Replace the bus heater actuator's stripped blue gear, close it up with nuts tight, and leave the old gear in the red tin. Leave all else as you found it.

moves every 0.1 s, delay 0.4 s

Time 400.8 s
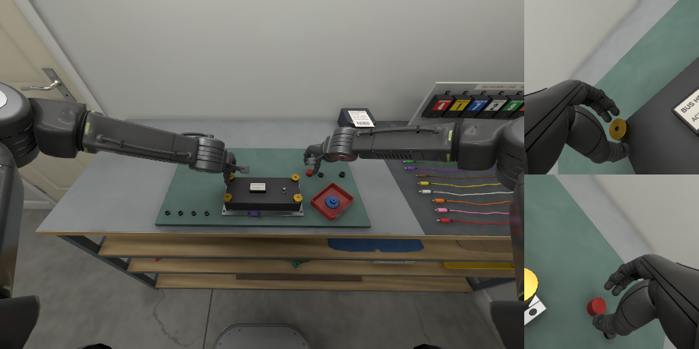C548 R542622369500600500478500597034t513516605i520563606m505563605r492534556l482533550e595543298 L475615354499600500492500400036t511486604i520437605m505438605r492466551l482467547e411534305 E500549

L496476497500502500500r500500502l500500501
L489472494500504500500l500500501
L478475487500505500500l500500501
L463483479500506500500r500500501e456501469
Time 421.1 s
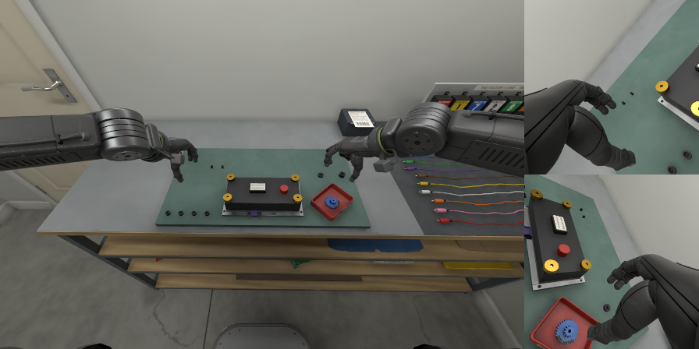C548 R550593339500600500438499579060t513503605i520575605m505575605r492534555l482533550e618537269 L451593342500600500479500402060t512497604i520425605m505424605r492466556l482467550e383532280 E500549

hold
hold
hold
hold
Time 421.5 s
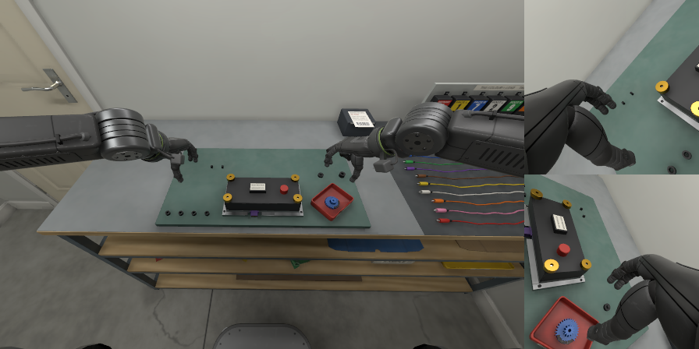C548 R550593339500600500438500579060t512503605i520575605m505575605r492534555l482533550e619537269 L451593342500600500479500402060t512497604i520425605m505424605r492466556l482467550e383532280 E500549

hold
hold
hold
hold
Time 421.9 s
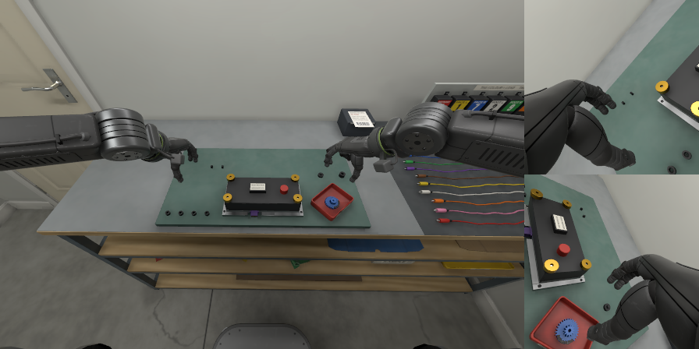C548 R550593339500600500438500579060t512503605i520575605m505575605r492534555l482533550e619537269 L451593342500600500479500402060t512497604i520425605m505424605r492466556l482467550e383532280 E500549

done
